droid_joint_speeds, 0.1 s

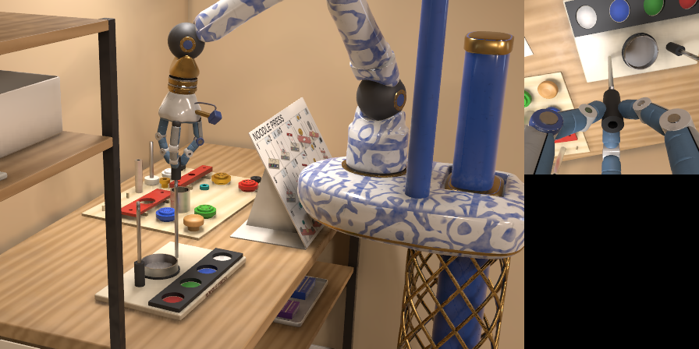R joints -66 27 -31 100 13 52 -16, 427 307 242, 10 1 -100, 69 72 7, 15, tips 0 -15 146, 14 8 146, -13 7 146. Torso joints 594. Base. Camera -262 1713 725, 32 -90 -31, -94 -34 3

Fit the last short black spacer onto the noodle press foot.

[0.02, 0.05, 0.02, 0.01, 0.02, -0.06, -0.01, 1.00, 0.000, 0.000, 0.000, 0.000, 0.000, 0.000, 0.000, 0.000, 0.000, 0.000, 0.000, 0.000, 0.00]
